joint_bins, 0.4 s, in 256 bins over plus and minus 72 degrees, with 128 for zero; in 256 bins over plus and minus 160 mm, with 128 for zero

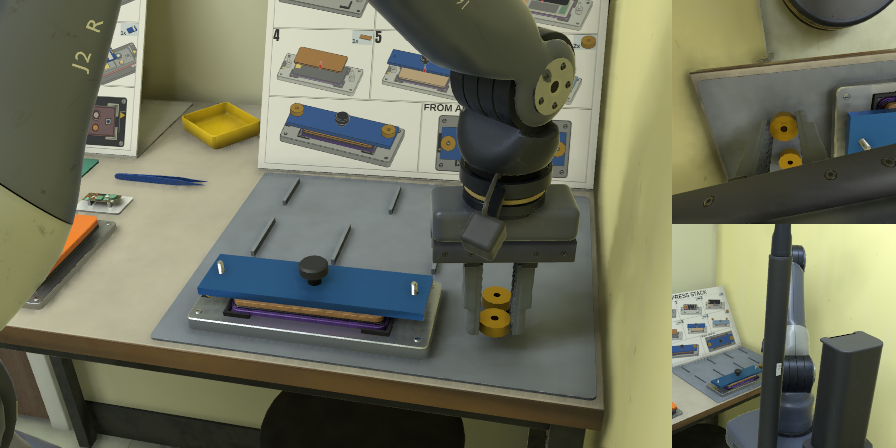R joints 24 41 94 0 45 -49, 456 -180 34, 0 0 -100, -42 91 0, 27. Torso joints 521. Base. Camera -53 -324 458, 73 43 -53, 47 -88 -6

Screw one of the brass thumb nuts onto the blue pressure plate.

126 119 128 128 137 97 0 128 128 128 128
